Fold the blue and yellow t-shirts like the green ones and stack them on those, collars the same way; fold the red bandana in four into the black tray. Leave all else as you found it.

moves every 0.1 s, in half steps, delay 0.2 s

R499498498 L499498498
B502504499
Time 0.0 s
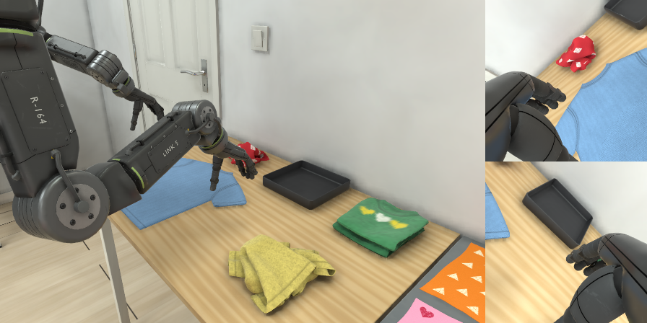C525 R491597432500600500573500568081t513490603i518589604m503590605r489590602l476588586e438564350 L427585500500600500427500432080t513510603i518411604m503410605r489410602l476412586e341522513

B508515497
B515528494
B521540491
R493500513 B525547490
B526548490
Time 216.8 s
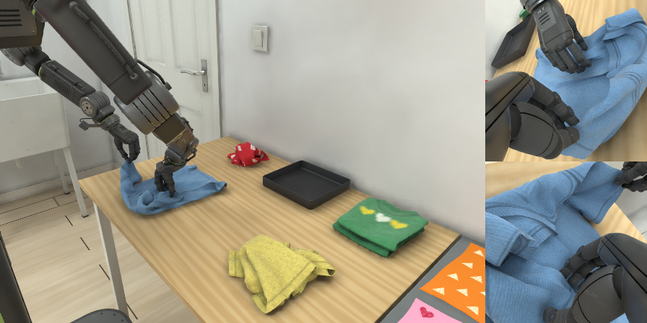C525 R440635483506600495426508567033t513518604i518563605m503563605r490564602l477566592e453545412 L404618509500600500404500527000t513463603i519452605m504455604r490458602l476456592e324532533

R503498495t501520494i500489497m500494498r500496500l500496500
R503498495i500492498m500494499r500496500l500496500
R503500495t500506499i500495500m500496500r500496500l500496500
R503500495t500505499i499494499m500496500r500496500l500496500
Rt500506499i499493499m500496500r500496500l500496500
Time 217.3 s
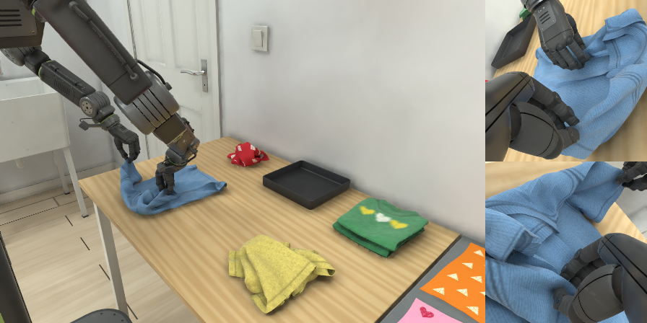C525 R440635482506600495426508567004t514538599i518552603m503556603r490557602l477558592e453545411 L404618509500600500404500527000t513463603i519452605m504455604r490458602l476456592e324532533

Rt500507497i499492498m500496499r500496500l500496500
Rt500507497
Rt500503499i500494499m500497500r500497500l500497500
Rt500500501i501496500m500499501
Rt499497502i501497500r500498500
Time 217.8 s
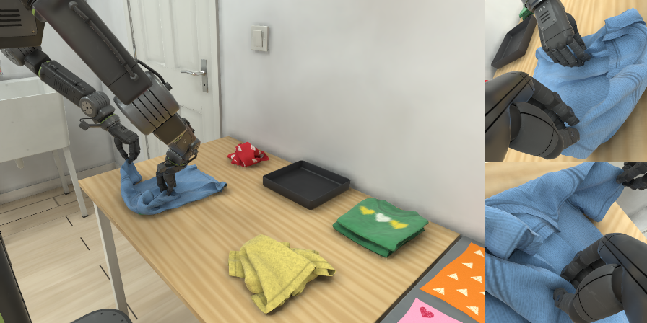C525 R441635482506600495426508567001t514538600i517551604m503552604r490551602l477552592e453545411 L404618509500600500404500527000t513463603i519452605m504455604r490458602l476456592e324532533

Rt499497502r500498500l500498500
Rt499497501m500499500r500497500
Rt499497501i500499500l500498500
hold
Rt500498501i500501500
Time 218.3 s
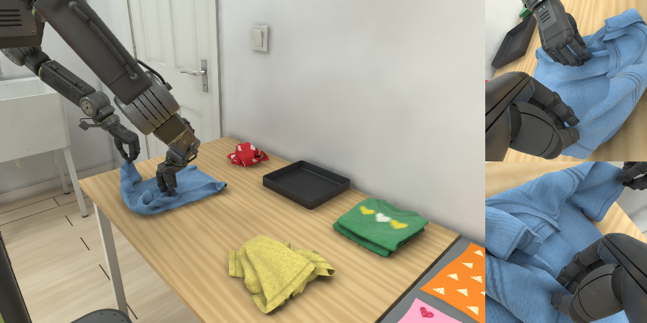C525 R441635482506600495426508567004t513534603i518549605m503551605r490547602l477549592e453545411 L404618509500600500404500527000t513463603i519452605m504455604r490458602l476456592e324532533

Rt500498501
hold
Rt500498500r500502500l500502500
Rt500499500i500501500m500501500l500501500
Rt501508498i500497499m500499500r499500500l500500499
Rt502516494i499493498m500497499r500499500
Rt502521491i499490496m500495498
Ri499491497
R499500498t502515493
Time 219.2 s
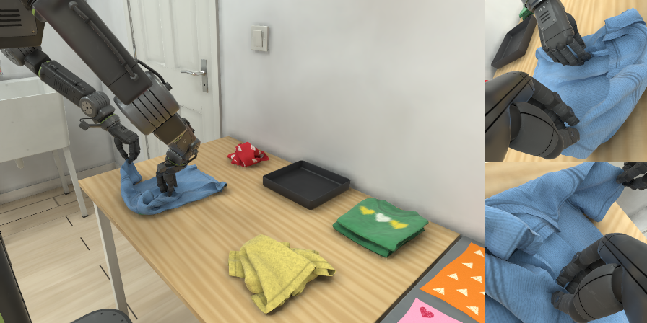C525 R441635482506600495426508567001t513536603i518549605m503550604r489547602l477548591e453545411 L404618509500600500404500527000t513463603i519452605m504455604r490458602l476456592e324532533

Rt502515493
Rt502515493l500499501
Ri500490496m501496499r500499500
Ri500489496
R501492496
R503478491t502516493m500495498
R507466487
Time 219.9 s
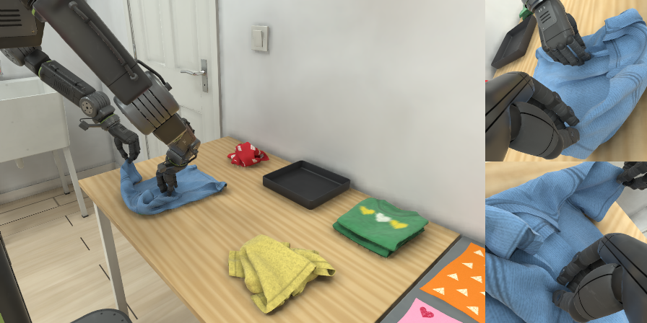C525 R441635482506600495426508567001t513536602i518550605m504550605r490546602l476547592e453545411 L404618509500600500404500527000t513463603i519452605m504455604r490458602l476456592e324532533

R509458482
R509456482501500502500
R509456482l500499500
R512460477501506502500r500499500
R516466470503518501500
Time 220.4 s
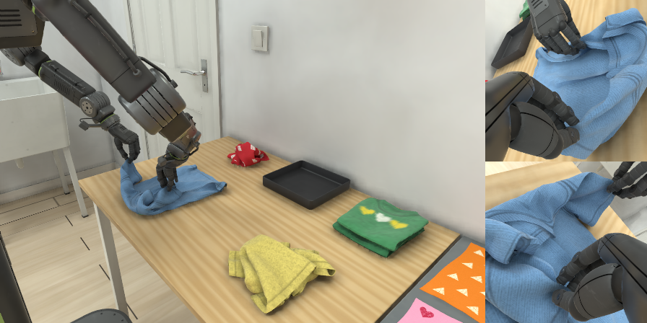C525 R442628479506600495426508567000t513537603i518550605m503550605r490545602l476547592e457543406 L404618509500600500404500527000t513463603i519452605m504455604r490458602l476456592e324532533

R522472462503530503500
R524478457505538503500
R528480456505542503500
R528480456505542503500e510484432
R528480454505542503500
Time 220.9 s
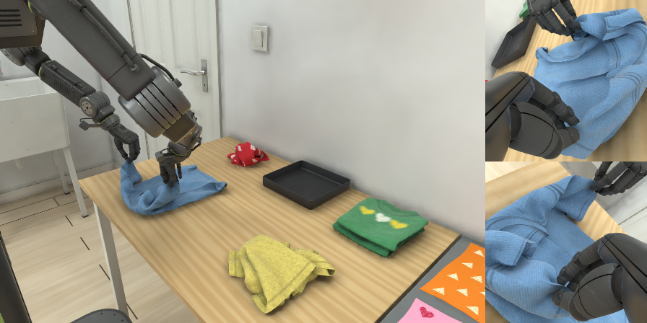C525 R446622473504600496438506578000t513537603i518550605m503550605r490544602l476546592e461541396 L404618509500600500404500527000t513463603i519452605m504455604r490458602l476456592e324532533

R528480454505542503500
R528480454505542503500
R528480454503542503500
R522484462503534503500
R513490475503522501500
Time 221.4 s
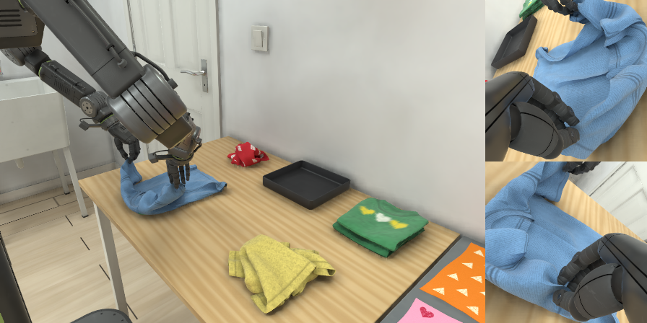C525 R452619465502600499462502593000t513537603i518550605m503550605r490544602l476546592e461538382 L404618509500600500404500527000t513463603i519452605m504455604r490458602l476456592e324532533

R507494487
hold
hold
hold
hold
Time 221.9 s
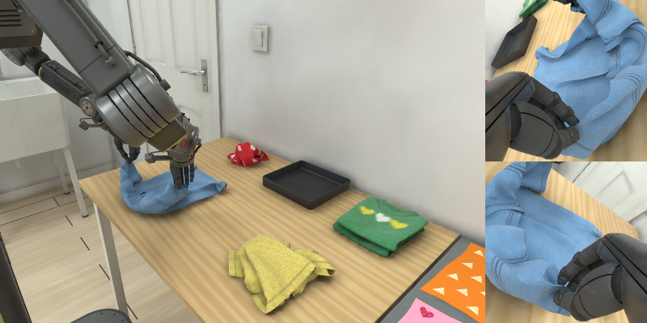C525 R454617461501600500474501597000t512537602i518550605m503550605r490544602l476546592e460536375 L404618509500600500404500527000t513463603i519452605m504455604r490458602l476456592e324532533

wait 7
R506482494504512501500 L496480508499488496500
R515466487509524501500 L495462518500476492500
R521452481511534501500 L492448528498468488500
R523446478513538500500 L490442530500464487500
R525444480513540500500 L491440532500464487500
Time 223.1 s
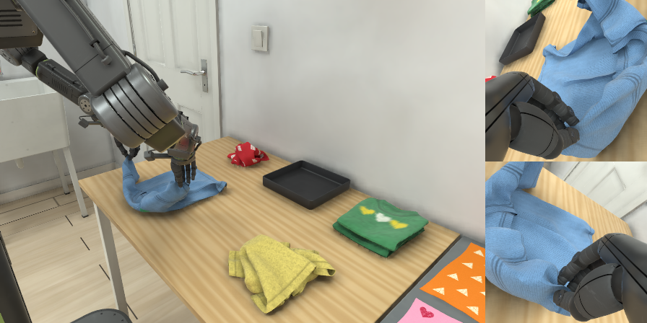C525 R455615460500600501479499598000t512537602i518550605m503550605r490544602l476546592e459536372 L404616510501600500402501522000t513463603i519452605m504455604r490458602l476456592e321532533

R528444481513540500500 L492440534500464487500
R528444483513540500500 L494440535500464487500
R531440484515540500500 L497438537502464485500
R532436488516536497500 L499434536503466482500
R536430493519534494500 L501428537505470482500
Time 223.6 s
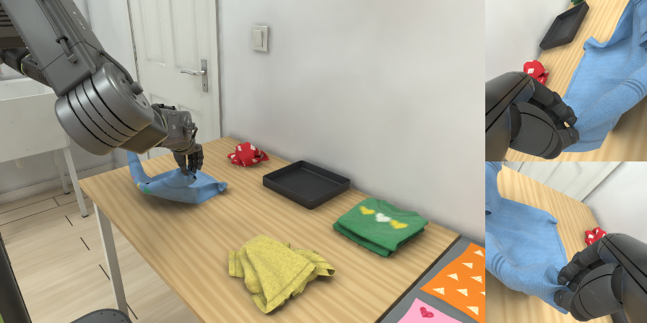C525 R461603457501599510508490599000t512537602i518550605m503550605r490544602l476546592e454534361 L403603517510599500401510496000t512463603i519452605m504455604r490458602l476456592e310530528

R537426499521530493500i499489496 L504424539506474479500
R539424505521528493500 L507422542506474479500
R542422506521528493500 L509422541507476477500
R540422508521528493500m500494498 L511422541507476477500e476492484
R540422508520528492500 L510422539508476479500e480498483
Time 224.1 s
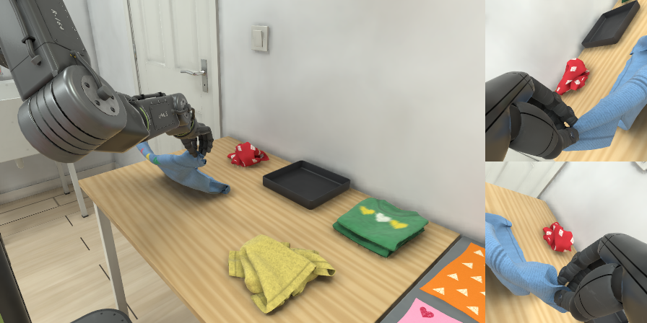C525 R468589456507597522528477593000t511538602i518549605m503550605r490544602l476546592e447534354 L405589525522597506406523477000t512462602i519452605m504454604r490458602l476456592e303528524

R538424509520526492500 L512424538506476479500e486502481
R535426512520522492500t504515493 L515426535507480481500e491506484
R532428515518518490500i499488496 L518428532507484481500e497506490
R531430518516514491500 L519430528509488482500e503506495
R529432520516512491500 L523432526510488484500
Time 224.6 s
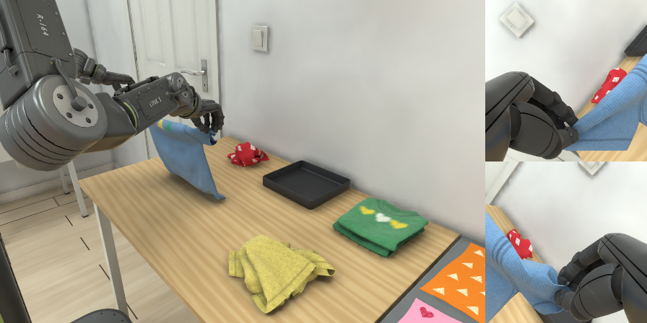C525 R476574459517593533542463583000t512538602i518549605m503550605r490544602l476546592e441536353 L408574533534593514414537464000t512462602i519452605m504454604r490458602l476456592e299527521

R528432523516510491500t503516492m501494497r500499500l500499500 L522432525510488484500
R526434523516510491500 L524432524508490485500
R524434524514510491500 L524434524508490485500
R524434522514510491500 L524434524508490485500
R525432521514510491500 L523434526508490485500
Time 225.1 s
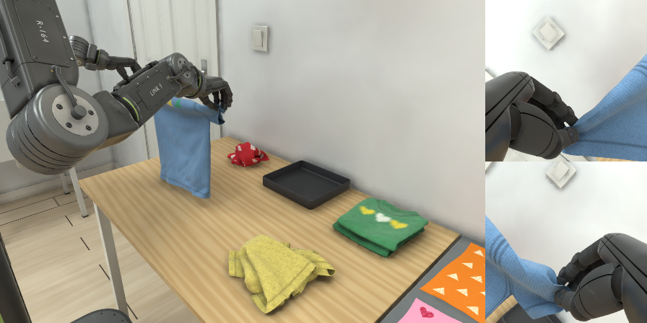C525 R482562463524588540546453576000t512538602i518549605m503550605r490544602l476546592e439539356 L412562538542588522421547461000t512462602i519452605m504454604r490458602l476456592e300529521

R525436520514510491500 L522436523508490485500
R517452516510508493500 L515452516
L509472508504496492500
R503488501503502497500
hold
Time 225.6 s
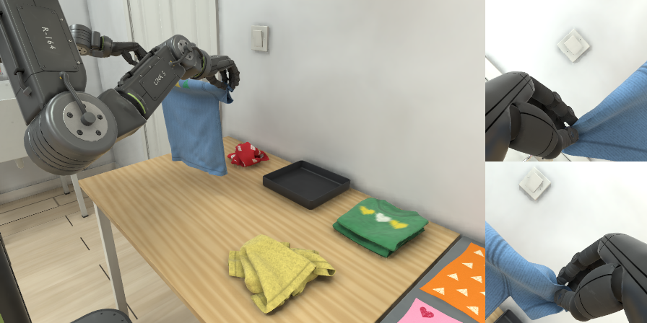C525 R487549468532583546548444568000t512538602i518549605m503550605r490543602l476545592e440543362 L417549543548583529429556458000t512462602i519452605m503454604r490458602l476456592e304531521

hold
hold
hold
hold
hold
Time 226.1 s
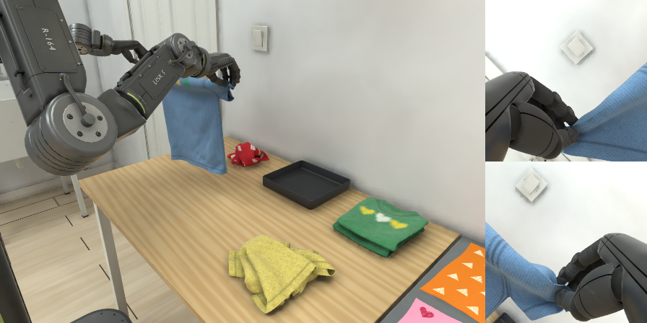C525 R488548468533582546547443567000t512538602i518549605m503550605r490543602l476545592e440543363 L418548543549582529430557458000t512462602i519453605m503454604r490458602l476456592e304532521

hold
hold
hold
hold
hold
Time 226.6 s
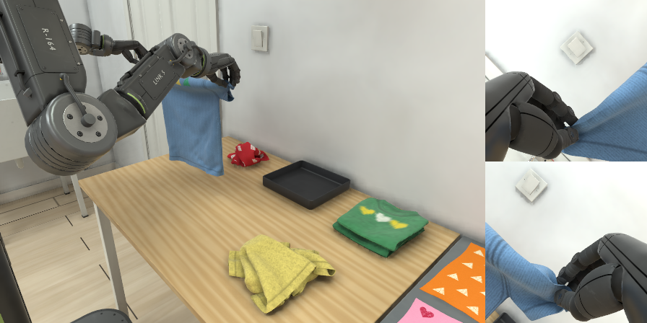C525 R488548468533582546547443567000t512538602i518549605m503550605r490543602l476545592e440543363 L418548543549582529430557458000t512462602i519453605m503454604r490458602l476456592e304532521

hold
hold
hold
hold
hold
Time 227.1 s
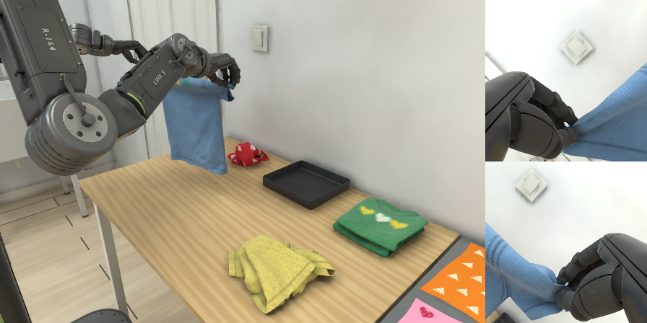C525 R488548468533582546547443567000t512538602i518549605m503550605r490543602l476545592e440543363 L418548543549582529430557458000t512462602i519453605m503454604r490458602l476456592e304532521

hold
hold
hold
hold
hold
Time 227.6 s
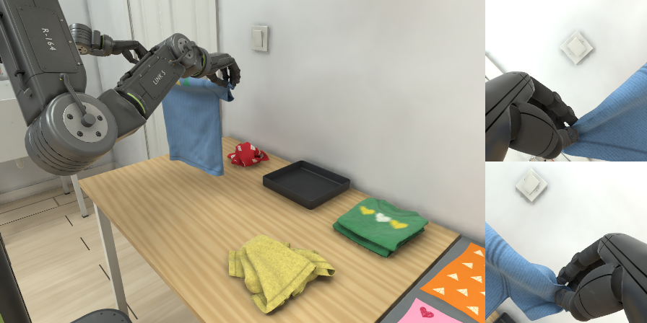C525 R488548468533582546547443567000t512538602i518549605m503550605r490543602l476545592e440543363 L418548543549582529430557458000t512462602i519453605m503454604r490458602l476456592e304532521

hold
hold
hold
hold
R518500517 L518500517
R538502536 L538502536
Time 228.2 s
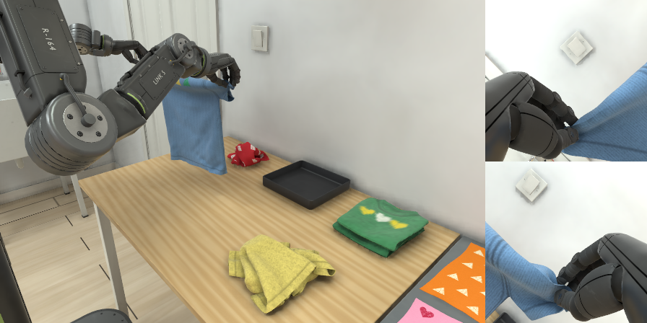C525 R488548468533582546547443567000t512538602i518549605m503550605r490543602l476545592e440543363 L418548543549582529430557458000t512462602i519453605m503454604r490458602l476456592e304532521

R556504552 L554504552
R562506558 L563504560
R563504560 L563504562e566506538
R563504560 L563502560e568504536
R560502559 L562502558e567502534
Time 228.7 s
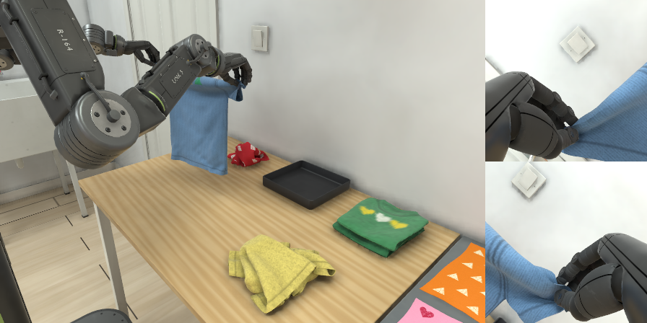C525 R496550476533582546547443567000t512538602i518549605m503550605r490543602l476545592e446544370 L426550551549582529429557458000t512462602i519452605m503454604r490458602l476456592e312534525

R562502558 L560502559
R559506555 L559504555
R554508552 L554508552
R545514543 L545514543
R535520533 L535520533
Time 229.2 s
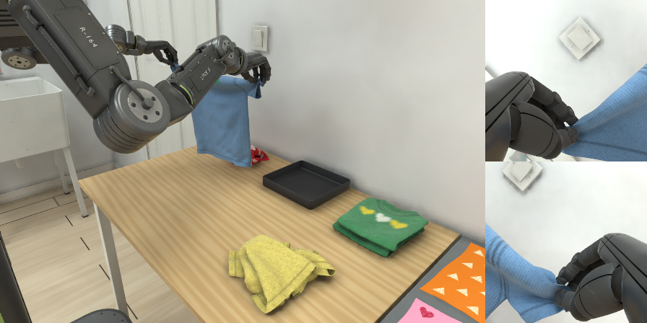C525 R507551487533582546548443567000t512538602i518549605m503550605r490543602l476545592e454544383 L438551562549582529430557458000t512462602i519452605m503454604r490458602l476456592e325535531

R526526523 L525526526
R517532516 L518530517
R512534511 L512534511
R508538506 L508538506
R499542498 L499542498
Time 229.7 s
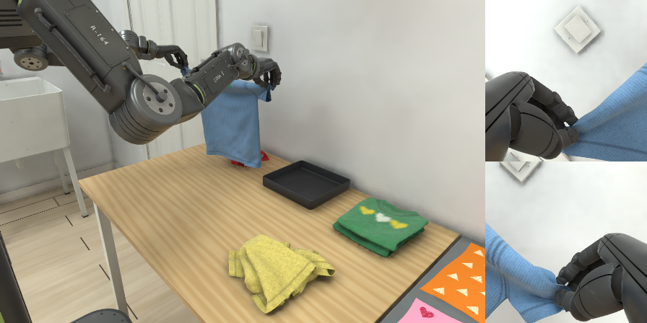C525 R515556494533582546547443567000t512538602i518549605m503550605r490543602l476545592e458543390 L445556569549582529430557458000t512462602i519452605m503454604r490458602l476456592e333536532

R491544490 L491544490
R482546483 L482546483
R476548476 L474548477
R470552472 L470552472
R467556468 L467556468
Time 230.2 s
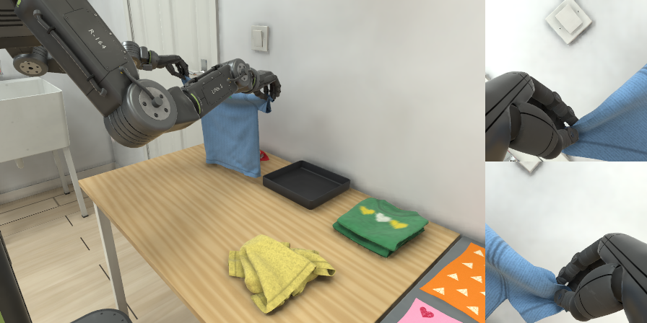C525 R515564493533582546547443567000t512538602i518549605m503550605r490543602l476545592e455545391 L445564568549582529430557458000t512462602i519452605m503454604r490458602l476456592e334539529

R462560464 L462560464
R457564457500498500500 L456564459
R452568452 L450570453500502500500
R449570449500496500500 L447572450
R444574448 L444574448500504500500
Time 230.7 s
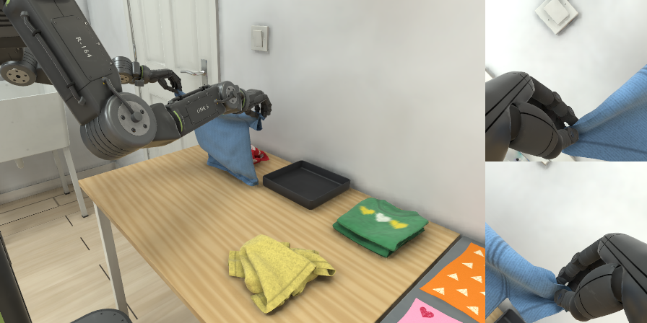C525 R508576487533582547547443567000t512538602i518549605m503550605r490543602l476545592e447549386 L438576562550582529430558458000t512462602i519452605m503454604r490458602l476456592e328545520

R444574446 L444574446
R444574446500498500500 L444574446
R444574446500496500500 L444574446501502502500
R444572446 L444572446501504502500
R446570446500494500500 L444570446500506500500
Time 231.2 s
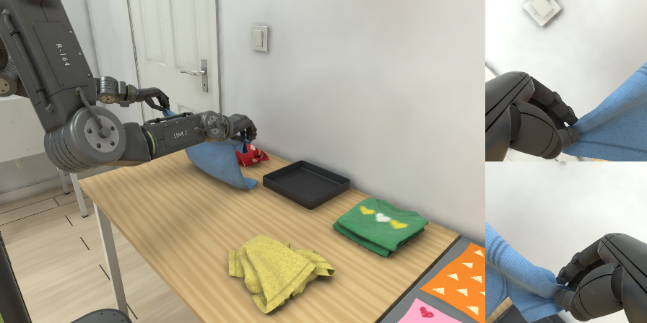C525 R497590477532582547546443568000t512538602i518549605m503550605r490543602l476545592e436551378 L427590552550582528429558460000t512462602i519452605m503454604r490458602l476456592e321550506

R446568446500494500500 L444568446500506500500
R446568446500494500500 L444568446500506500500
R444568446500494500500 L444568448500506500500
R444566446500494500500 L444568448500506500500
R444566446498492501500 L444566448500506500500
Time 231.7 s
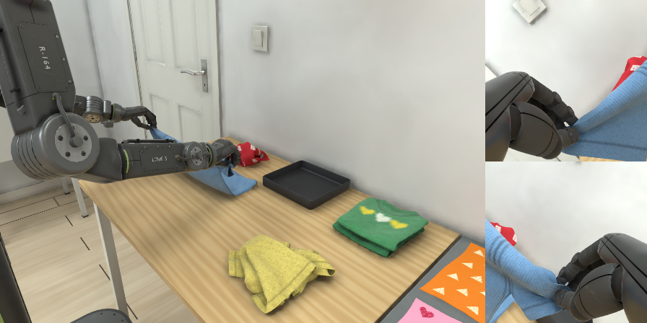C525 R486604467531582549543443570000t512538602i518549605m503550605r490543602l476545592e428552372 L416604542551582526427557463000t512462602i519452605m503454604r490458602l476456592e317552492

R446562448 L445562450500506500500
R451558450500492500500 L447558451500506500500
R452554452501492502500 L450552455500508500500e498500461
R455548455500492500500 L453548456500508500500
R457544457500492500500 L453544458500508500500
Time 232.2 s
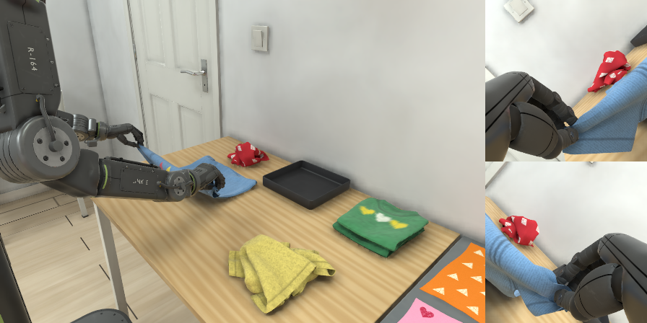C525 R476617457528582550540443572000t512538602i518549605m503550605r490543602l476545592e422551369 L406617532552582524426558466000t512462602i519452605m503454604r490458602l476456592e315552481

R460540460500492500500 L457542461501508502500
R463538461500492500500 L460538464500508500500
R467534466498492501500 L465534469498508501500
R470530470 L468530472
R475524474498494501500 L474524477500504500500
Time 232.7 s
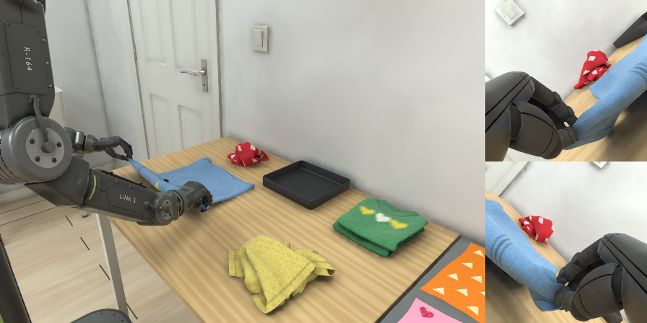C525 R467625449525582551536443574000t512538602i518549605m503550605r490543602l476545592e420551367 L397625524554582521424558470000t512462602i519452605m503454604r490458602l476456592e315552476

R478520477 L477520480500504500500
R481518479500494500500 L478518482500504500500
R482516483 L480516483500504500500
R488512487 L486512488500504500500
hold
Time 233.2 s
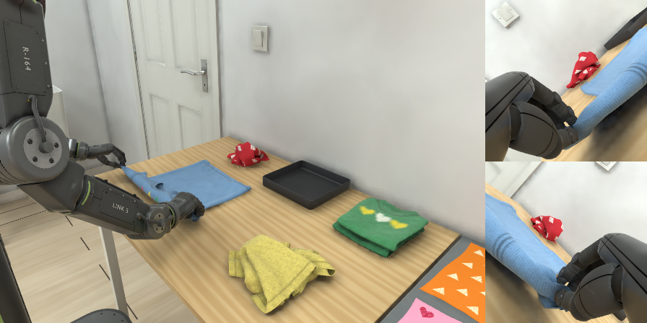C525 R463630444523582552533443575000t512538602i518549605m503550605r490543602l476545592e419550366 L392630520554582519423558472000t512462602i519452605m503454604r490458602l476456592e315552474

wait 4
L498500501
hold
R501500502
hold
L500500500
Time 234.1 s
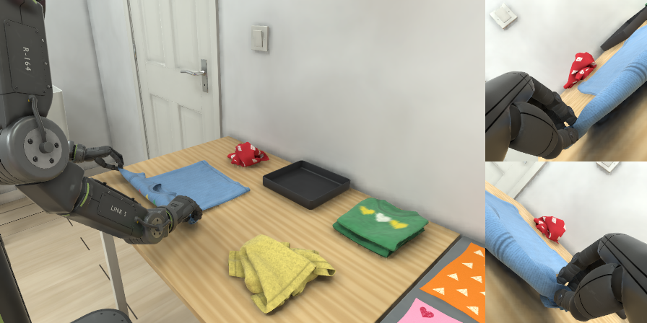C525 R461631443523582552533443576000t512538602i518549605m503550605r490543602l476545592e419550366 L391631519554582518423558474000t512462602i519452605m503454604r490458602l476456592e315552475

R498500501
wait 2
R500500500498500501500t503514494i499489496m500494498r500501500 L500500500499500503500t503486493i498512495m500504498
R500500500494500502500t502504498i499494498m500497499r500504500l500503500 L500500500498500507500t502495498i499506498m500501500r500497500l500497500
R500500500493500504500t501494502i499499500m500500499r500506500l499506500 L500500500497500509500t501506501i499499499m500497500r500492500l500494500
R500500500491500505500t501490502i499501500m500501500r500507500l501505500 L500500500497500509500t501509502i500498500m500496501
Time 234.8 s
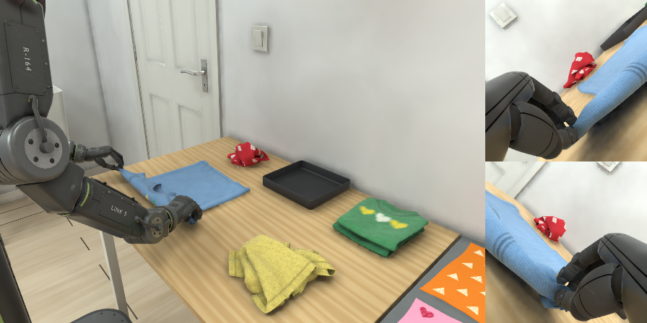C525 R461631443523583552533444576000t512538602i518549605m503549605r490544602l476545592e419551366 L391631519554582518422557473000t512462602i518452605m503454604r490458602l476456592e315552475

R500500500491500505500t501487502i499504500m500505500r500507500l500506500 L500500500497500509500t501513502i499494500m500492500r500492500l500493500
R500500500489500504500t500492501i500503500m500502501r500503500l501504500 L500500500497500509500t500508502i500496501m500496501r500496500
R501500502490500503500t500493500i500506500m500505500r500505500l500506500 L500500500497500509500t500508500i500494500m500494500r500494500l500494500
R501500502490500503500t500499500i500502500m500502500r500502500l500503500 L500500500497500509500t500502500i500498500m500498500r500497500
R501500502491500505500t500495500i500505500m500506500r500506500l500506500 L500500500497500509500t500505500i500495500m500495500r500494500l500493500
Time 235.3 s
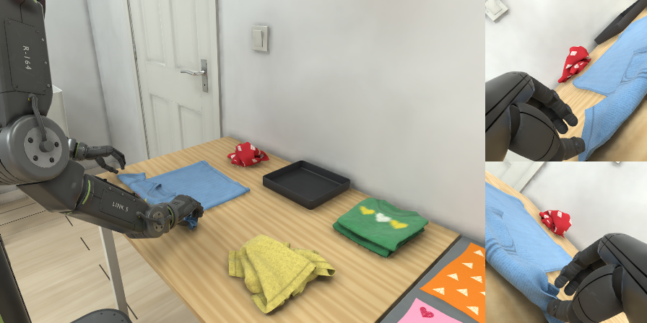C525 R461632443520586546534449579014t513525605i517552606m503552605r490552602l477553592e420550365 L391631519548586517419551472014t513474605i518448606m503447605r490448602l476448592e313551476

R500500500491500505500t500498500i500502500m500502500r500502500l500503500 L500500500497500509500t500502500i500498500m500498500r500498500l501496500
R500500500489500505500t500494500i500506500m500506500r500506500l500506500 L501500502497500511500t500506500i500494500m500494500r500494500l501493500
R500498500489500504500m500504500 L500500500495500512500m500496500
R501494496481500508500 L499496498493500519500
R503490489474500510500 L495490497489500526500
